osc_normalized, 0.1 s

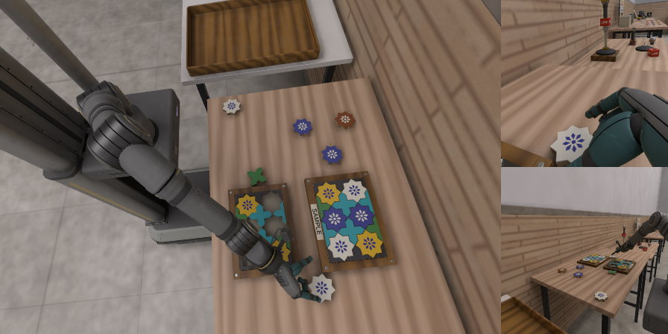R 539 -465 907, 76 2 -65, 3 -100 0, 55, tips 13 -7 104, 12 84 105, 6 37 62. Base. Camera 445 -450 1586, -4 41 -91, 99 -9 -8

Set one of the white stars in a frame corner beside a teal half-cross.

[0.021, -0.029, -0.041, -0.001, -0.003, 0.032, -0.35, 0.000, 0.000, 0.000, 0.000, 0.000, 0.000, 0.000, 0.000, 0.000, 0.000, 0.000, 0.000]
